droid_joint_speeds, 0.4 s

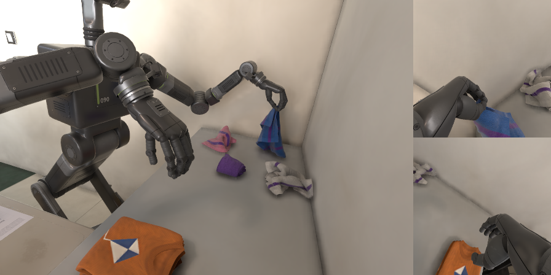R joints 91 58 -71 117 -112 84 -128, 478 -229 1063, -1 0 -100, 100 8 -1, 50, tips 15 14 124, 21 79 125, 4 79 125, -12 79 122, -28 81 110. L joints 43 44 3 93 41 -79 4, 577 464 1050, 31 2 -95, -95 -8 -31, 0, tips 15 -48 121, 21 -55 124, 4 -59 125, -13 -53 122, -28 -56 109. Torso joints 289. Base. Camera 715 -563 1304, -38 83 -40, 89 45 9

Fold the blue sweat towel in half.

[0.00, 0.00, 0.00, 0.00, 0.00, 0.00, 0.00, 0.48, 0.000, 0.000, 0.000, 0.000, 0.000, 0.000, 0.000, 0.000, 0.000, 0.000, 0.000, 0.000, 0.000, 0.000, 0.000, 0.01, 0.01, 0.01, 0.02, 0.01, -0.01, 0.00, 1.00, 0.000, 0.000, 0.000, 0.000, 0.000, 0.000, 0.000, 0.000, 0.000, 0.000, 0.000, 0.000, 0.000, 0.000, 0.000, 0.000, 0.000, 0.000, 0.000]
